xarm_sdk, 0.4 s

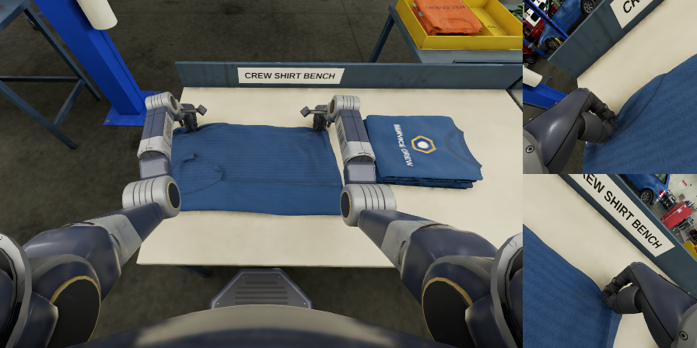R 686 -217 16, -3 0 -100, 100 4 -3, 0, tips 15 43 124, 22 51 126, 7 52 126, -13 47 121, -28 49 109. L 690 264 17, -4 0 -100, -100 3 4, 0, tips 14 -39 124, 22 -51 126, 5 -49 125, -12 -47 121, -28 -49 109. Base. Head 0 60. Camera 99 0 685, 50 0 -87, 0 -100 0
right.set_servo_cartesian([685.8, -217.3, 15.7, -178.2, 0.1, 92.1])
right.set_gripper_position(0)
right.move_thumb(15.3, 42.7, 124.2)
right.move_index(22.3, 51.1, 125.9)
right.move_middle(6.7, 52.3, 126.4)
right.move_ring(-12.6, 47.1, 121.5)
right.move_little(-28.0, 49.2, 109.4)
left.set_servo_cartesian([689.8, 264.3, 16.8, 178.0, 0.1, -91.7])
left.set_gripper_position(0)
left.move_thumb(14.5, -38.7, 124.2)
left.move_index(21.9, -51.3, 126.0)
left.move_middle(4.9, -48.9, 125.1)
left.move_ring(-12.5, -47.4, 121.4)
left.move_little(-27.6, -49.2, 109.3)
base.move(0.0, 0.0, 0.0)
head.move(-0.1, 60.2)

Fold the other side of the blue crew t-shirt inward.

right.set_servo_cartesian([683.0, -217.8, 16.9, -178.2, 0.1, 92.0])
right.move_thumb(20.4, 78.5, 103.4)
right.move_index(18.3, 28.1, 114.2)
right.move_middle(4.5, 39.7, 119.7)
right.move_ring(-12.6, 47.5, 121.5)
right.move_little(-27.9, 49.7, 109.3)
left.set_servo_cartesian([689.2, 263.4, 19.7, 178.4, 0.1, -91.7])
left.move_thumb(19.9, -76.0, 103.9)
left.move_index(18.3, -27.9, 113.8)
left.move_middle(4.8, -38.4, 119.3)
left.move_ring(-12.5, -47.2, 121.4)
left.move_little(-27.4, -49.7, 109.3)
base.move(-0.1, 0.0, 0.0)
